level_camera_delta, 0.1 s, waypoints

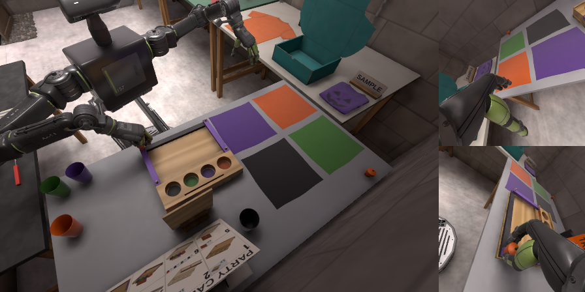R -309 659 455, 2 100 -2, 96 -1 28, 21, tips 17 26 124, 23 59 123, 5 65 123, -10 43 55, -23 42 51. L 123 559 891, 0 100 -1, -79 0 61, 96, tips 15 12 123, 21 -106 124, 4 -106 125, -13 -107 122, -28 -104 102. Base. Camera 725, 1 83 56, 100 -1 0

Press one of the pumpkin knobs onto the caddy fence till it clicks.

R499517498501500502479t502538483i498487495m500484494r500500500l500500500 L501500499500501500500 B500500500
